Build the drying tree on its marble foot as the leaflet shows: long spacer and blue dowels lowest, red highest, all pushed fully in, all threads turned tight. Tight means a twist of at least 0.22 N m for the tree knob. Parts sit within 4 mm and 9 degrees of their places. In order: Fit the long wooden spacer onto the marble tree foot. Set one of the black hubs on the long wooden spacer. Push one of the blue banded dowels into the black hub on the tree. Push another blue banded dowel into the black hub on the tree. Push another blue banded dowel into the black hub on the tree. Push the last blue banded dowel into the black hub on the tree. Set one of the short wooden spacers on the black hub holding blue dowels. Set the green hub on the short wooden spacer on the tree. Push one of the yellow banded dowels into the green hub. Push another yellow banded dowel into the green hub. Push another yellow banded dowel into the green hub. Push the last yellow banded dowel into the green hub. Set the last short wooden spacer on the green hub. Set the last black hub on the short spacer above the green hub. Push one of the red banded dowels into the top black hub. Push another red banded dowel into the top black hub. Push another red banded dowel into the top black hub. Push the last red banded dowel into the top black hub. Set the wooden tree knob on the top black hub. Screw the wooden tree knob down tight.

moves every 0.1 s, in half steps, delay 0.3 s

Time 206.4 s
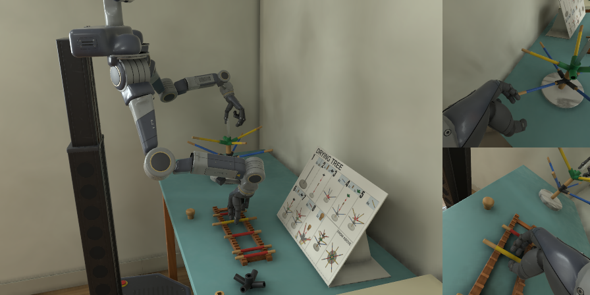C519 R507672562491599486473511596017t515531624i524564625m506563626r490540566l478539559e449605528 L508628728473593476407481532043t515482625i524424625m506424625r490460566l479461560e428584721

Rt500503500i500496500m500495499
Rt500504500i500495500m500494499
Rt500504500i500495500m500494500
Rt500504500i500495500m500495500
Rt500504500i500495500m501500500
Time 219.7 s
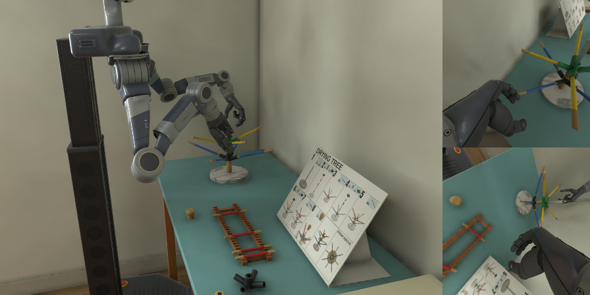C519 R504612577557578475490537592018t515530624i524563625m506563625r490540566l479539560e442603520 L508628728473593476407481532043t515482625i524424625m506424625r490460566l479461560e428584721

R521522403515532510500
R519522404515532510500
R518524402514532508500
R517526401516532507500e485494490
R516526399516532507500e492494491
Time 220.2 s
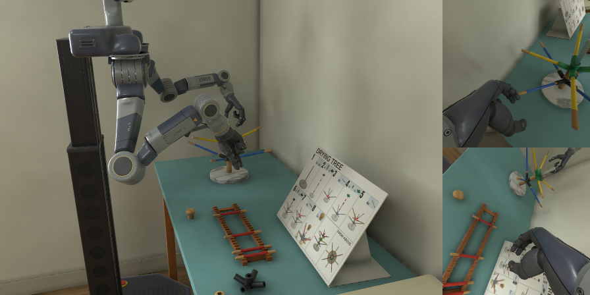C519 R510618551541587472516523596018t515530624i524563625m506563625r490540566l479539560e427605520 L508628728473593476407481532043t515482625i524424625m506424625r490460566l479461560e428584721

R515526397514532508500e505506509
R512528397513532506500e517512520
R509530399515532505500e515504505
R505532401515532505500
R501530398513532506500
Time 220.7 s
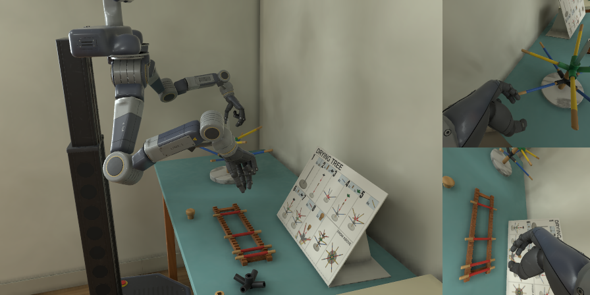C519 R514625527528593475540513591018t515530624i524563625m506563625r490540566l479539560e424605520 L508628728473593476407481532043t515482625i524424625m506424625r490460566l479461560e428584721

R498530396513530506500
R494532398513530506500
R489532401512530504500
R485532402510528505500
R478532401510528505500e508472467
